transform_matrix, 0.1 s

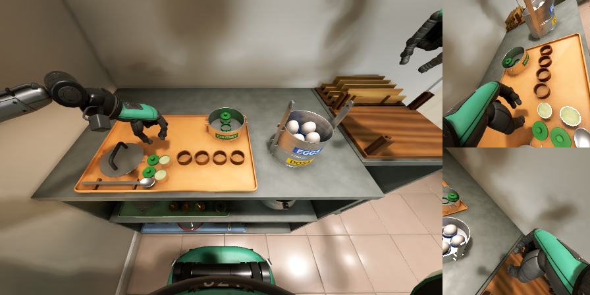R 523 -453 1098, -1 0 -100, 97 26 -1, 15, tips 15 26 125, 15 68 126, 6 43 74, -10 40 66, -22 39 60. L 469 209 895, -1 3 -100, -65 76 3, 22, tips 15 -28 125, 23 -65 125, 6 -66 125, -10 -40 66, -22 -39 60. Base. Head 0 42. Camera 157 0 1245, 62 0 -79, 0 -100 0
right matrix: -0.261 0.965 -0.006 0.523 0.965 0.261 -0.003 -0.453 -0.001 -0.007 -1.000 1.098; gripper: 0.015; thumb: 0.015 0.026 0.125; index: 0.015 0.068 0.126; middle: 0.006 0.043 0.074; ring: -0.010 0.040 0.066; little: -0.022 0.039 0.060
left matrix: -0.762 -0.648 -0.012 0.469 -0.648 0.761 0.028 0.209 -0.009 0.029 -1.000 0.895; gripper: 0.022; thumb: 0.015 -0.028 0.125; index: 0.023 -0.065 0.125; middle: 0.006 -0.066 0.125; ring: -0.010 -0.040 0.066; little: -0.022 -0.039 0.060
base: 0.000 0.000 0.000
head: -0.001 0.732

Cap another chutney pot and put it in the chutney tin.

right matrix: -0.261 0.965 -0.006 0.524 0.965 0.261 -0.003 -0.453 -0.002 -0.007 -1.000 1.098; gripper: 0.014; thumb: 0.015 0.026 0.124; little: -0.021 0.039 0.059
left matrix: -0.713 -0.701 -0.016 0.452 -0.701 0.712 0.027 0.232 -0.007 0.030 -1.000 0.887; gripper: 0.023; index: 0.023 -0.065 0.126; middle: 0.006 -0.066 0.126; ring: -0.010 -0.041 0.065; little: -0.021 -0.039 0.059
